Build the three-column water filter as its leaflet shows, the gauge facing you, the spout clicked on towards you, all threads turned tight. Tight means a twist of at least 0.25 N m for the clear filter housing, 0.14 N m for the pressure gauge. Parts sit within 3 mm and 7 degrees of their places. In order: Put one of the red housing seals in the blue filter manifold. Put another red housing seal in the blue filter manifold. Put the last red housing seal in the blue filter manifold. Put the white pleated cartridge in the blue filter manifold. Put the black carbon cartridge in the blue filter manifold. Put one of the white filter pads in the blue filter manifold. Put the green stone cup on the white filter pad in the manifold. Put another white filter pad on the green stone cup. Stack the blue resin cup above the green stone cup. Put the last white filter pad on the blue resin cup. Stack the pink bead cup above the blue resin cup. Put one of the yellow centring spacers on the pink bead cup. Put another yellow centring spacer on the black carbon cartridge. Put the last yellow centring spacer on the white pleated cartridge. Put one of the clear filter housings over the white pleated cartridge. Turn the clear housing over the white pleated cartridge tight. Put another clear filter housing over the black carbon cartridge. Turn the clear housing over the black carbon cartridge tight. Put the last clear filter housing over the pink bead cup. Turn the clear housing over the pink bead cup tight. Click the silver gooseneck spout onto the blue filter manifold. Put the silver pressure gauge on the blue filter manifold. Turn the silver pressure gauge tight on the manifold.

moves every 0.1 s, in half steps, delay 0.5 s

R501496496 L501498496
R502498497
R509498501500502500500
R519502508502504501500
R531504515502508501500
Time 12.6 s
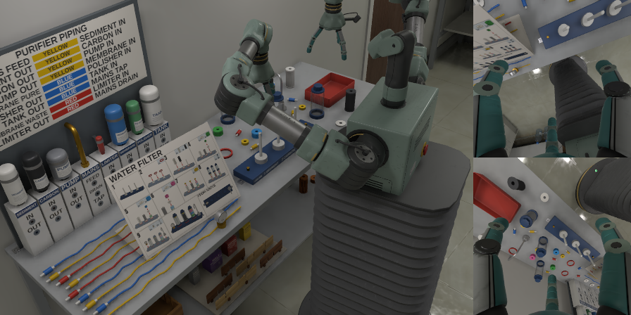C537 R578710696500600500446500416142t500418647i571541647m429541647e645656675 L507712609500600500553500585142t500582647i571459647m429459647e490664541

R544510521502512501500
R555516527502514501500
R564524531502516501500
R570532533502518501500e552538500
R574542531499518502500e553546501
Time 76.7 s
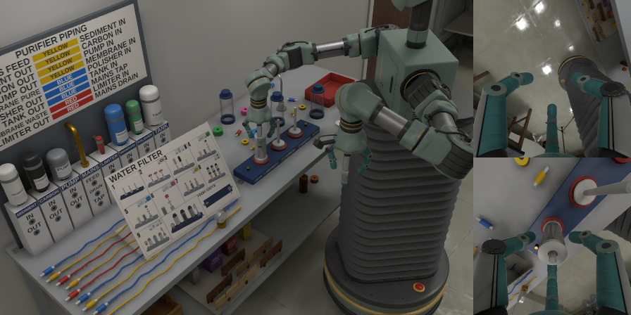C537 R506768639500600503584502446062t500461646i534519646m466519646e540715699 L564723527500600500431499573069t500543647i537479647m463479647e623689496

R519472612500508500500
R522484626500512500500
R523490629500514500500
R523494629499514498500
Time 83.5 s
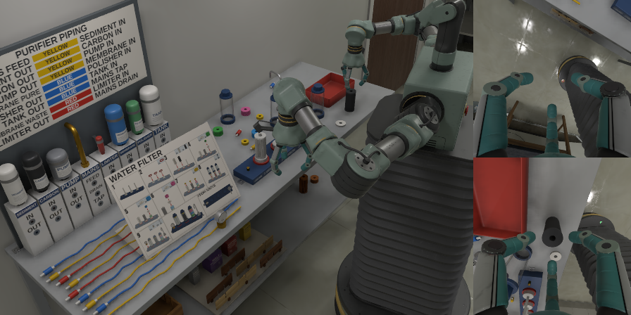C537 R609770734500600500546500411062t500461646i534519646m466519646e680709739 L524723538500600500478500597069t500543647i537479647m463479647e559689482

R500530497501500498500
R501548498
R501554498
R504548498
R503536497
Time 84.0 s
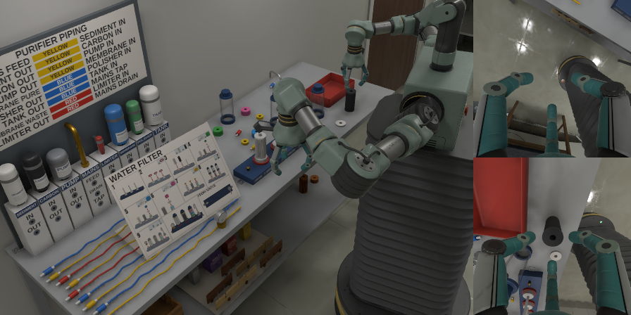C537 R609770734500600500546500411062t500461646i534519646m466519646e679709739 L524723538500600500478500597069t500543647i537479647m463479647e559689482

R501518498
hold
hold
hold
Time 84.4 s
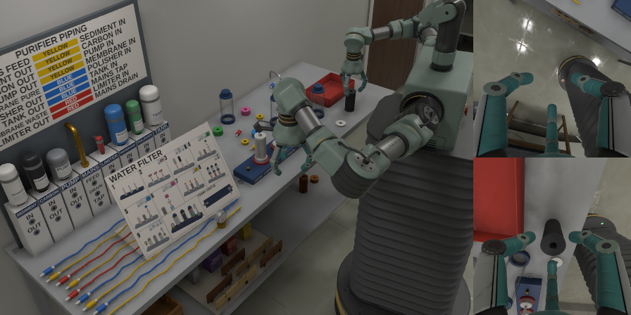C537 R609780734501600500546500411062t500461646i534519646m466519646e678713739 L524723539500600500478500597069t500543647i537479647m463479647e559689482

Rt500508500i493496500m507496500
Rt500512500i490494500m510494500
R503498500t500512500i490494500m510494500
hold
Rt500503499i495497499m504497499
Rt500507497i490494496m509495496
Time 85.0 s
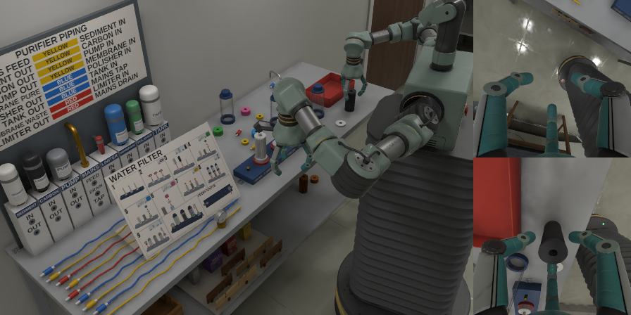C537 R609782734500600500546500411061t500461646i533519646m467519646e678713739 L524723538500600500478500597069t500543647i537479647m463479647e559689482

Rt500508497i489494495m509495496
hold
R501486496i490494495m509495496
R498464490t500509497i488493495m511494496
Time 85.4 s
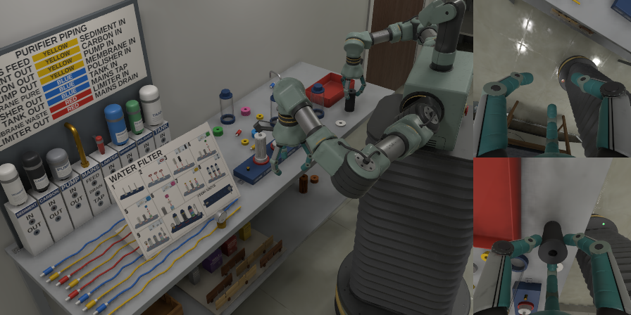C537 R609782734500600500546500411040t500473647i525514647m476514646e678713739 L524723538500600500478500597069t500543647i537479647m463479647e559689482

R490440475t500510496i487492494m512494495
R475422452t500511496i486491494m513493495
R459420428
R447424412
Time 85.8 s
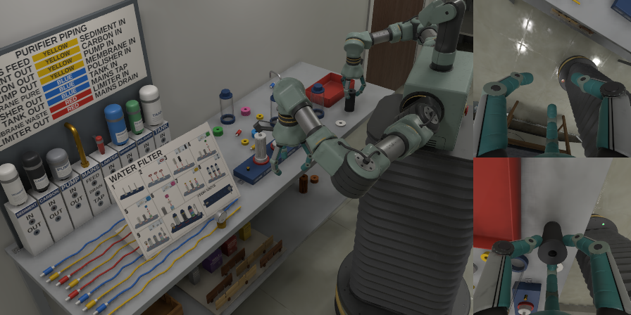C537 R609782734501600500546500411037t500474646i523514646m477513645e678713739 L524723539500600500478500597069t500543647i537479647m463479647e559689482

R439436402
R434444399
R429452399
R423456399
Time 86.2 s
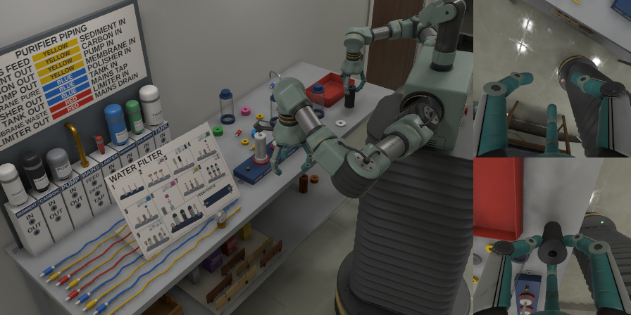C537 R607774730500600500546500411036t500474646i523514646m478512645e676711739 L525723539500600500478500597069t500543647i537479647m463479647e559689482

R419458401
R415458406
R413458411
R410458415
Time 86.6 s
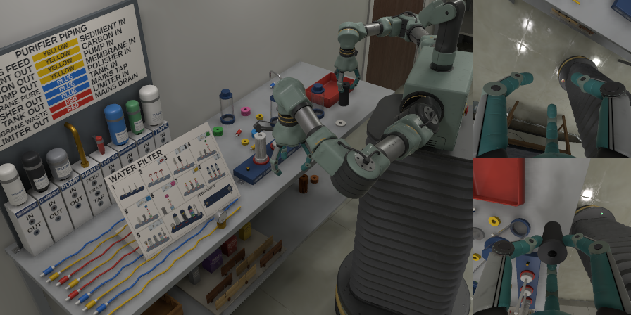C537 R596762713500600501546500411036t500474646i523513646m478512645e661710740 L524723538500600500478500597069t500543647i537479647m463479647e559689482

R405458418
R403460422
R400458427
R397460430
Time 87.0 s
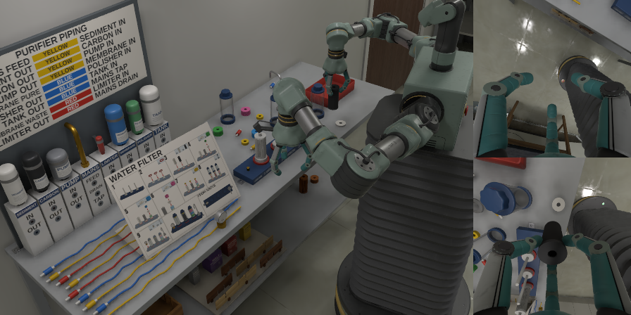C537 R581755695501600501546500411036t500474646i523513646m478512645e637708735 L524723538500600500478500597069t500543647i537479647m463479647e559689482

R395460436
R391462440
R391468446
R396474452
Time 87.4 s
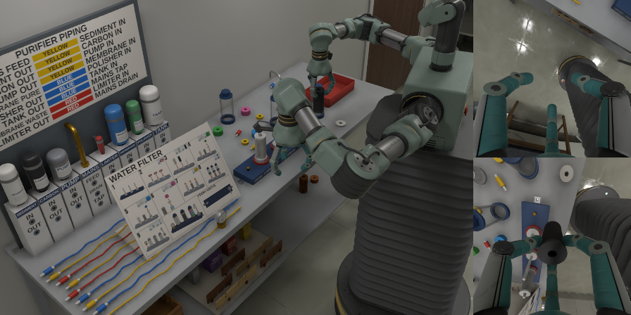C537 R561747678501600500546500411036t500474646i523513646m478512645e610701721 L524723538500600500478500597069t500543647i537479647m463479647e560689482

R412486464
R439498476
R465506488
hold
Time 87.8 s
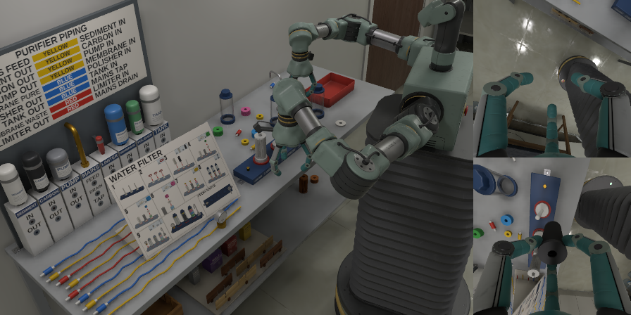C537 R541740666501600500546500411036t500474646i523513646m478512645e594694704 L524723538500600500478500597069t500543647i537479647m463479647e560689482

hold
hold
hold
hold
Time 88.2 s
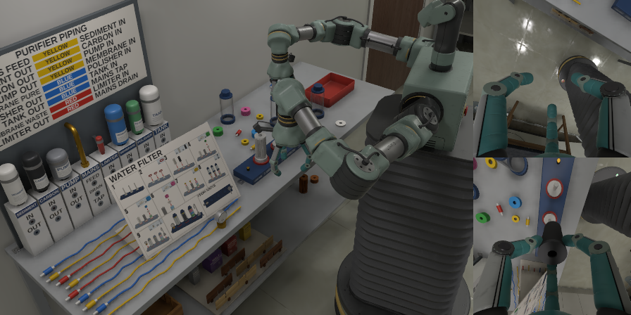C537 R526738660501600500546500411036t500474646i523513646m478512645e587691693 L524723538500600500478499597069t500543647i537479647m463479647e560689482

Ri487491494
hold
hold
hold
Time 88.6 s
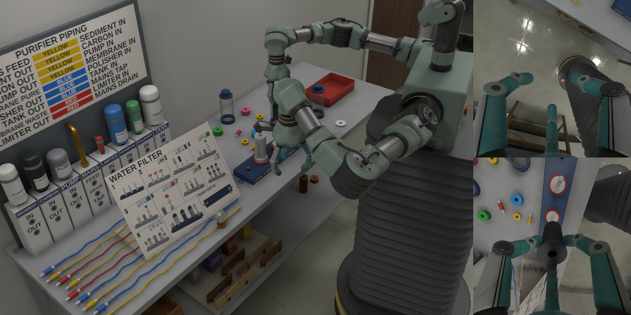C537 R524739659501600500546500411036t500474646i523513646m478512645e586692691 L524723538500600500478500597069t500543647i537479647m463479647e560689482

hold
R504496501
R506496502
hold
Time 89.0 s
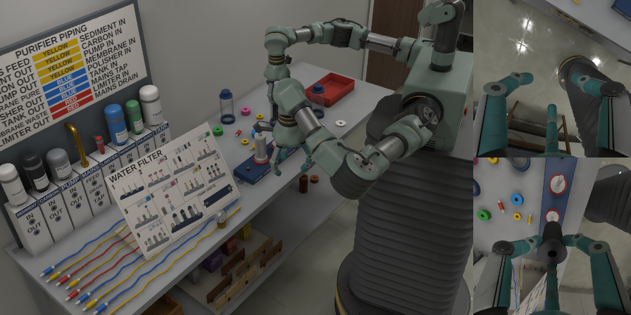C537 R524739659501600500546500411036t500474646i523513646m478512645e586692691 L524723538500600501478499597069t500543647i537479647m463479647e560689482

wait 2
R506508500500500503500
R504520498
R504530498
R503534500
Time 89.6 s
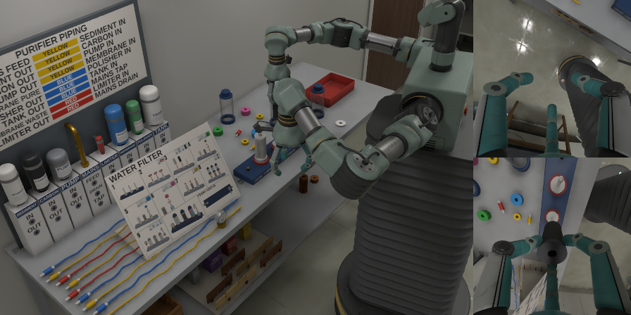C537 R524739660501600500546500411036t500474646i523513646m478512645e586692691 L524723538500600500478499597069t500543647i537479647m463479647e560689482

R504546501
R504562501502500501500
R504580501
R504590501
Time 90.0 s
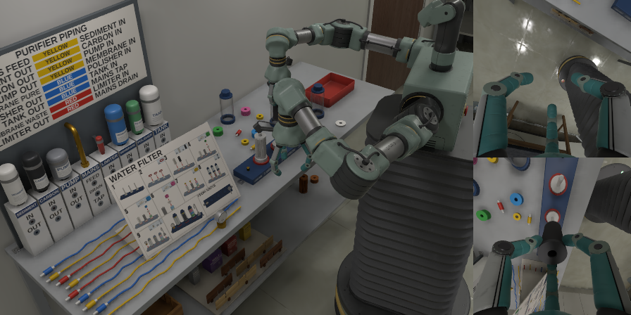C537 R524742659499600500546501411036t500474646i523513646m478512645e586694692 L524723538500600500478499597069t500543647i537479647m463479647e560689482

R504586501
R504572501
R504550501
R504532501
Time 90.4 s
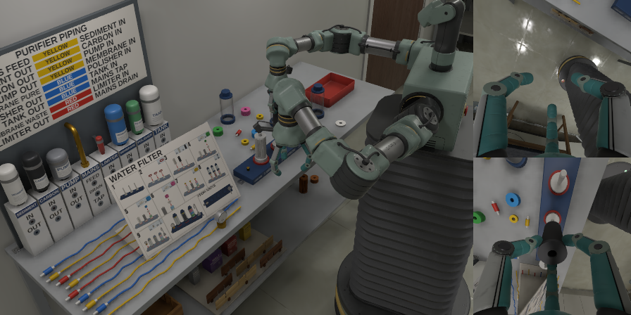C537 R524753659499600501546501411036t500474646i523513646m478512645e586702693 L524723538500600500478499597069t500543647i537479647m463479647e560689482

R504514501
hold
hold
Rt500509497i490493496m509495496
